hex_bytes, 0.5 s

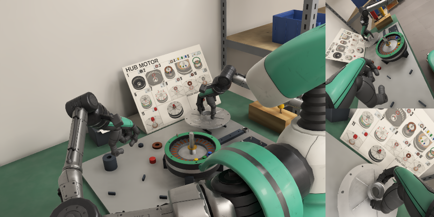R 123 670 1201, 1 100 0, -56 0 83, 46, tips 16 14 124, 23 76 125, 6 75 125, -10 41 57, -21 40 52. L -159 551 803, 1 100 0, -62 0 -79, 16, tips 17 -25 106, 17 -69 108, 6 -44 74, -10 -40 66, -21 -39 60. Base. Camera 742, -4 46 88, 100 9 0

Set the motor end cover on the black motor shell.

AB95D04F780C8022A7AB17F680E7F98008008008008008007FF80D7F57FA8107F1800800800800800800D61800800800800800800800800800800800800800800800800800800
